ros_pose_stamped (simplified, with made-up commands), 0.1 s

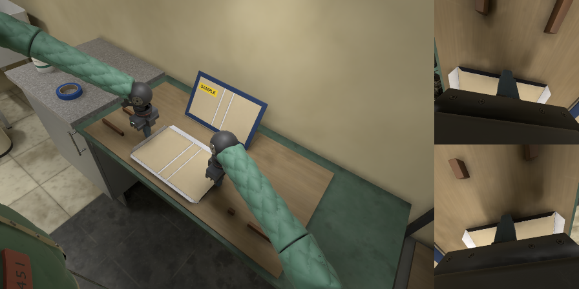R 648 124 33, 0 0 -100, -98 -21 0, 0. L 569 493 34, 0 0 -100, 98 22 0, 0. Camera 260 -231 812, 48 48 -74, 76 -65 7
right_pose: {position: {x: 0.6484, y: 0.1238, z: 0.0333}, orientation: {x: 0.777, y: -0.630, z: 0.000, w: 0.001}}
right_gripper: {position: 0.0000}
left_pose: {position: {x: 0.5692, y: 0.4931, z: 0.0336}, orientation: {x: -0.626, y: -0.780, z: 0.001, w: 0.001}}
left_gripper: {position: 0.0000}

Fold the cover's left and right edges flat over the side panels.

right_pose: {position: {x: 0.6461, y: 0.1344, z: 0.0320}, orientation: {x: 0.777, y: -0.630, z: 0.000, w: 0.001}}
right_gripper: {position: 0.0005}
left_pose: {position: {x: 0.5720, y: 0.4821, z: 0.0319}, orientation: {x: -0.626, y: -0.780, z: 0.001, w: 0.001}}
